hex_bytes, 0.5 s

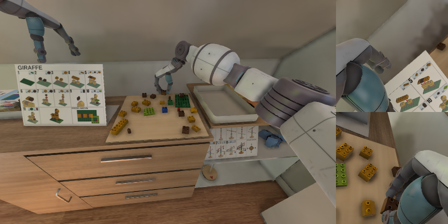R -28 311 647, 0 100 1, -92 -1 38, 26, tips 21 34 153, 30 79 155, 6 81 154. L -437 81 505, 0 100 0, -20 0 -98, 119, tips 21 14 152, 30 -130 154, 6 -130 154. Base. Camera 1249, 0 59 80, 100 0 0

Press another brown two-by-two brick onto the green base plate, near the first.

6B532D91A7FF7F34B0E91800800800800800800800800800800800800800800800000800800800800800800800800800800800800
